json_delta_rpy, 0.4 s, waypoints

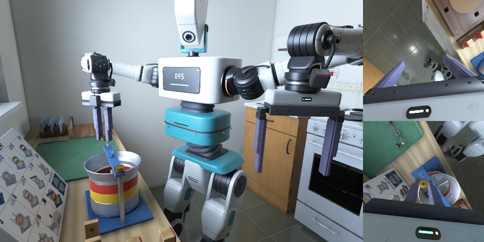R 403 -133 229, 0 0 -100, -45 89 0, 29. L 270 470 273, 0 0 -100, 64 -77 0, 128. Base. Camera 750 609 484, -69 -68 -24, -70 71 1

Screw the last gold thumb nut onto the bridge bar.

{"right": {"position": {"x": -14.6, "y": -8.4, "z": -18.0}, "rotation": {"roll": -0.6, "pitch": 0.4, "yaw": 0.0}, "grip": 0.18}, "left": {"position": {"x": -0.1, "y": -0.1, "z": 0.1}}}
